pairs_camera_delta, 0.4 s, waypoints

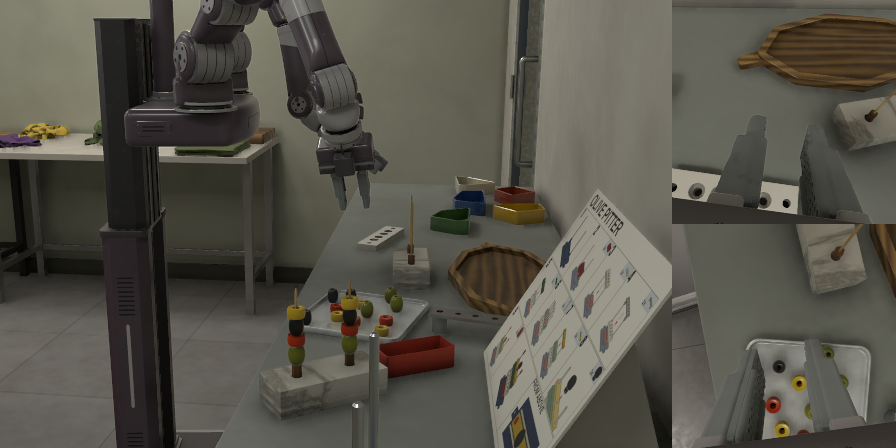R 33 -43 1434, 16 81 56, 98 -9 -16, 31. L 94 -132 1794, 75 64 -20, -42 22 -88, 28. Base. Camera 1347, 0 -97 -24

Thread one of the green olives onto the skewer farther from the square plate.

R: position x=+48 y=+52 z=-3 rotation rx=+5.8 ry=+23.6 rz=+8.1 | L: position x=+0 y=+0 z=+0 | base forward=+0 left=+0 turn_left=+0.0
